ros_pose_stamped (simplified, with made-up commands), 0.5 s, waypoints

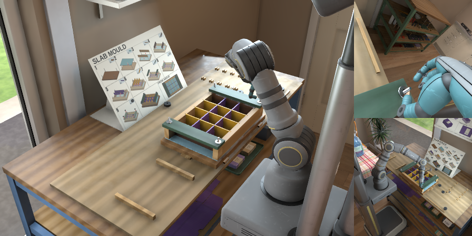R 304 -315 112, 6 -10 -99, -86 -50 0, 18, tips 14 18 90, 14 61 91, 5 37 62. Base. Camera -187 883 879, 49 -67 -56, -81 -59 -1
pose: {position: {x: 0.3045, y: -0.3149, z: 0.1122}, orientation: {x: 0.866, y: -0.497, z: 0.049, w: 0.029}}
gripper: {position: 0.0183}
thumb: {thumb_x: 0.0136, thumb_y: 0.0180, thumb_z: 0.0905}
index: {index_x: 0.0139, index_y: 0.0610, index_z: 0.0914}
middle: {middle_x: 0.0054, middle_y: 0.0369, middle_z: 0.0624}
base: {forward: 0.0000, left: 0.0000, turn_left: 0.000}

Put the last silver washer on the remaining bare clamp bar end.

pose: {position: {x: 0.3044, y: -0.3152, z: 0.1479}, orientation: {x: 0.866, y: -0.497, z: 0.048, w: 0.029}}
gripper: {position: 0.0188}
thumb: {thumb_x: 0.0133, thumb_y: 0.0175, thumb_z: 0.0905}
index: {index_x: 0.0138, index_y: 0.0606, index_z: 0.0914}
middle: {middle_x: 0.0054, middle_y: 0.0369, middle_z: 0.0618}
